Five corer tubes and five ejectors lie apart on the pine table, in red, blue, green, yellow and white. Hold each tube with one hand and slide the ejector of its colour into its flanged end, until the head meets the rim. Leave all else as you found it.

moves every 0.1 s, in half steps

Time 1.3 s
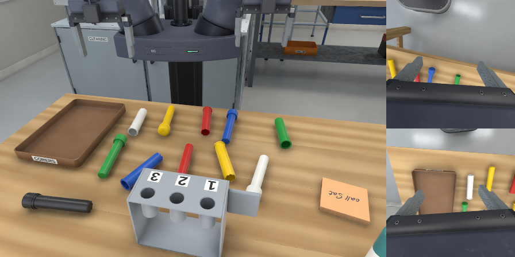C535 R446556412500600500600500493110e432450473 L543557428500600500600500493110e561448486

R499498501500500500460 L499498501500500500460
R502506493500500500460 L502506493500500500460
R506516480500500500460 L505516479497500500460
R512534455497502500500 L511534454494502500500
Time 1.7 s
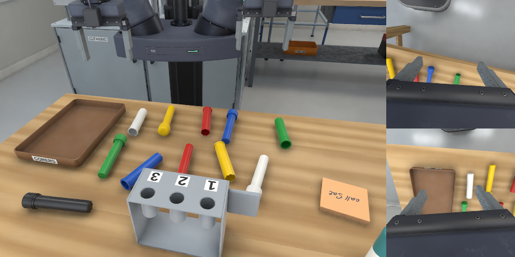C535 R447559409500600500600500493090e433452471 L544559425500600499600500493110e561448483

R518554430494504500460 L517552425493502501500
R524570410494504500463 L520568406492502500500
R526576400494504500500 L523574397489502500500
R527576399 L523576394489502500500
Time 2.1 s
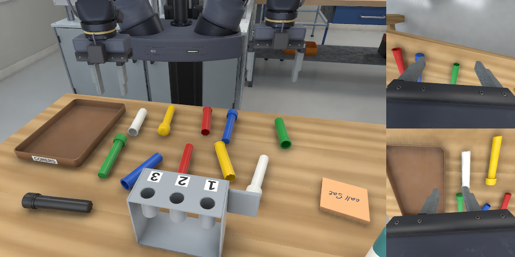C535 R452574390500600497600500490046e440464454 L548574405499600494600500492092e560456464

R524572404494502500500 L523570400487502501460
R521560421494504500500 L518558418490502501460
R514538448 L512536446493502501472
R508518473 L505518470
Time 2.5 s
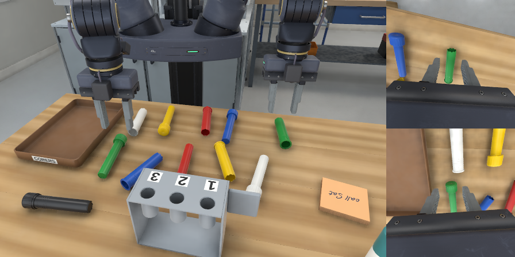C535 R456585375499600495599500489046e445480441 L552585389498599489600501490042e561468449

R500506492497500500500
hold
L499496501499500499500
hold
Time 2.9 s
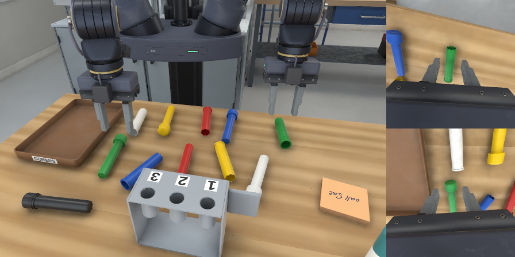C535 R456585374499600494599500489046e445481441 L552586389499599488600500490042e561469448

L499498501
hold
hold
R499496504 L499496504
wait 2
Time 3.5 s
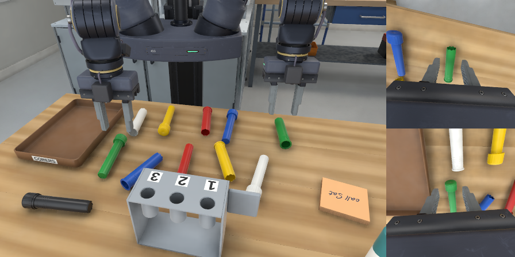C535 R456585374499600494599500489046e445481441 L552585389499599488600500490042e561469448

hold
R500514500 L499514501
R500530500 L499530501
R500540500 L499540501
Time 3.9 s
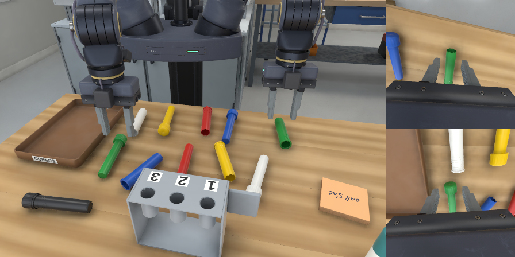C535 R456589374499600494599500489046e445483440 L552590389499599488600500490042e561471447

R499538501 L499538501
R499528501 L499528501
R497518503 L500516503
R499506501 L500506503
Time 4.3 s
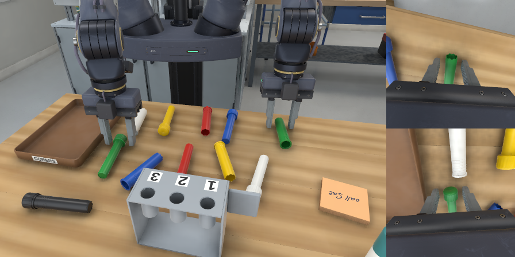C535 R456595374499600494599500489046e446487438 L552595389499599488600500490042e561474443

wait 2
R499498501500500500460 L499498501500500500460
R499500501500500500460 L499498501500500500460
R500500503500500500460 L499500501500500500460
R500500503
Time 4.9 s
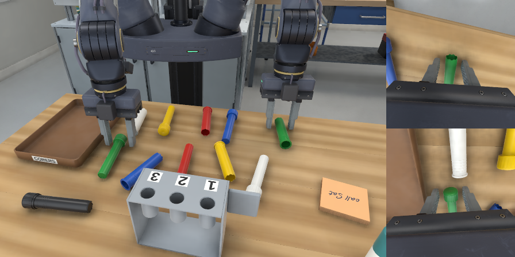C535 R456595374499600494599500489042e446487438 L552595389499599488600500490039e561475443

R499498501500500500460 L499498501500500500461
R499498501500500500472
hold
L500498503
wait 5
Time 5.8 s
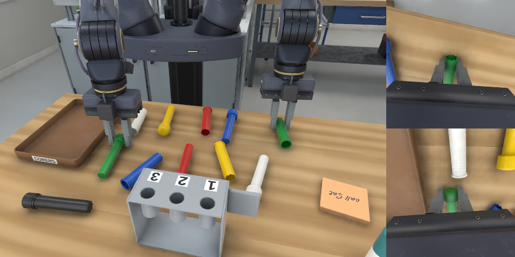C535 R456595374499600494599500489026e446487438 L552595389499599488600500490022e561475443

R499486501 L499484501
R497470503 L497468503
R498446507499496499500 L493446501499506499500
R497434514499488499500 L486432500500514497500
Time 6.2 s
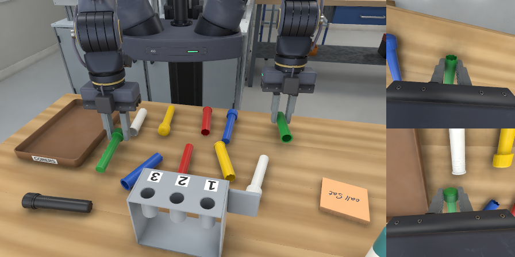C535 R456590374500600494599500490026e445483440 L552590389499599488599500489022e561471446

R494444531500472500500 L465440495503534497500
R489464549500456500500 L444460488504556496500
R489484563500442500500 L428484483504576496500
R485494573499430499500 L415494482504588496500
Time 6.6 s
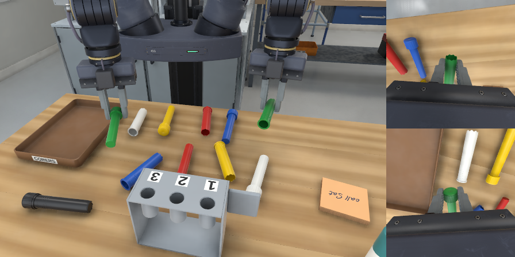C535 R454581383502600494598500519026e439473446 L541581386497600491588498453022e560469447

R484498579499426499500 L411498483506592497500
R484498579497428497500 L411498483504592499500
R487498576497430497500 L413498481503592500500
R487498568497436497500 L414498483501592501500
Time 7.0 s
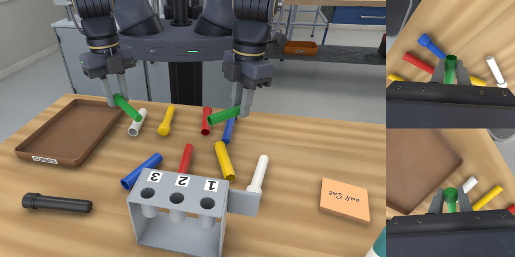C535 R451581399507600494575499566026e428465453 L523581382495600497540500408022e556476440

R491498554497450500500 L413498481501594501500
R494500534497470500500 L415498482500590503500
R501500516500486500500 L417500483500588506500
R507498502 L424500485500582506500
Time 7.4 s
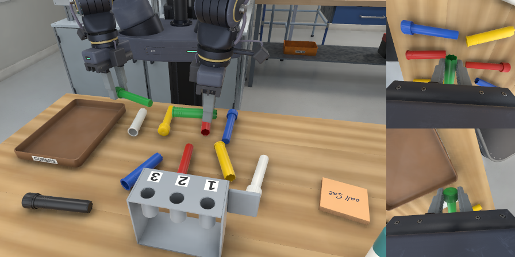C535 R450581407509599494556500583026e423463456 L505581378492600503474501404022e550485433

R511498495 L445498489500560506500
R513498493 L463498494500538503500
R511498495 L484498498499518501500
R506498497
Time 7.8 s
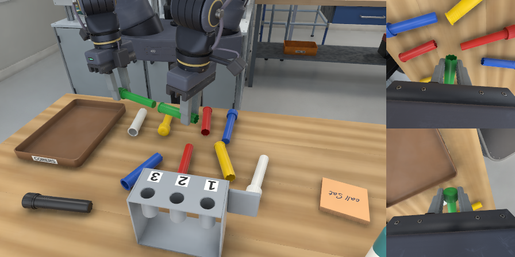C535 R452581405509599494555500583026e424464455 L496581376492599506445500417022e546490429

R503498500
L500498503500500500500
hold
hold
R507500496499498499500
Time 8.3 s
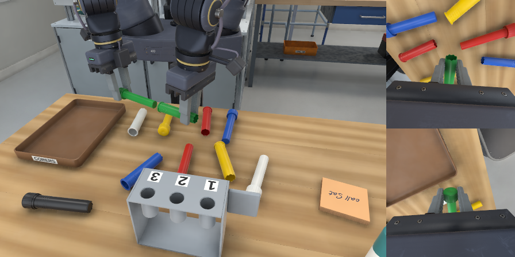C535 R453581405509599494556500583026e424464455 L496580376491599505445500417022e546490429

R513500490
R514498489500498500500 L500500500
R514498492
R511498495
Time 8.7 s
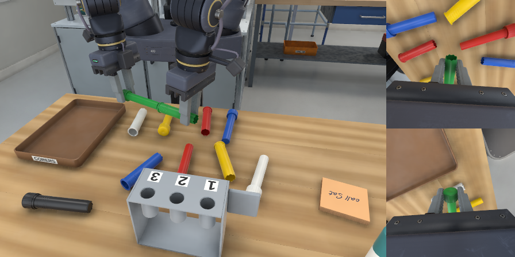C535 R456581403509599494554500584026e426465453 L496581376491599506445500417022e546490429

R510498496
R510498496
R510500496
R509498497
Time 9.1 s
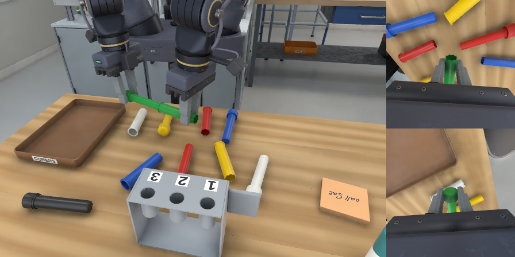C535 R458581401509599494555500584026e427466452 L496581376491599506444500417022e546490429

R503498500
hold
hold
R513498493
R527498485
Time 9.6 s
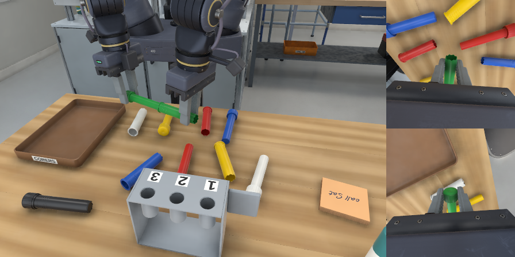C535 R459581400509599494555500584026e428466452 L496581376491599506445500417022e546490429

R544498474
R554498467
R559498463
R557498464
